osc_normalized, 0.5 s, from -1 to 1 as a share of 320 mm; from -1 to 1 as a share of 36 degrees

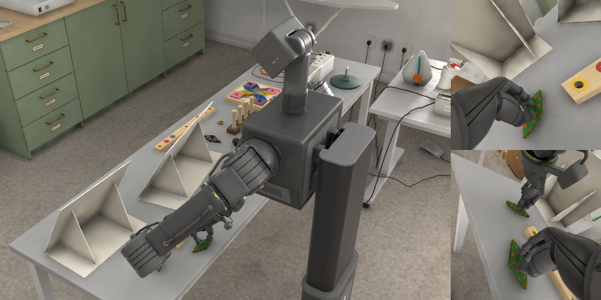R 316 68 26, 0 0 -100, 87 50 0, 9, tips 13 27 104, 20 49 105, 5 48 105, -8 34 52, -18 33 47. L 402 205 26, 0 0 -100, -99 -17 0, 8, tips 13 -28 104, 20 -47 105, 5 -50 106, -9 -34 51, -18 -34 47. Base. Camera -430 1073 1249, 45 -69 -56, -84 -54 -1

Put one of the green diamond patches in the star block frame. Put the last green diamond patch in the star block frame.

[0.006, -0.005, 0.085, 0.000, 0.000, 0.000, 1.00, 0.000, 0.000, 0.000, 0.000, 0.000, 0.000, 0.000, 0.000, 0.000, 0.000, 0.000, 0.000, 0.000, 0.000, 0.000, 0.026, -0.004, 0.224, -0.001, 0.000, -0.159, 1.00, 0.000, 0.000, 0.000, 0.000, 0.000, 0.000, 0.000, 0.000, 0.000, 0.000, 0.000, 0.000, 0.000, 0.000, 0.000, 0.000, 0.000, 0.000]
